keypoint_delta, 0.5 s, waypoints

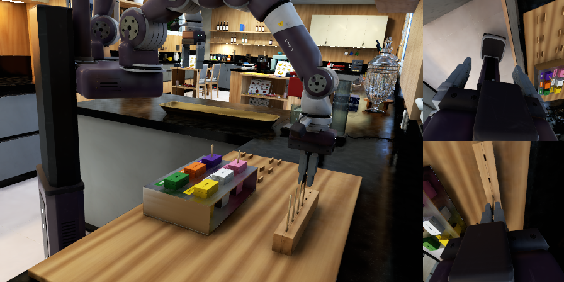R 236 282 731, -1 100 0, 88 1 -47, 8. L -70 67 1317, 0 100 0, 54 0 -84, 94. Base. Camera 404, 1 27 96, 100 -6 0

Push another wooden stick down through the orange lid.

R500484500507500496493500504 L500500500500500500500500500 B500500500
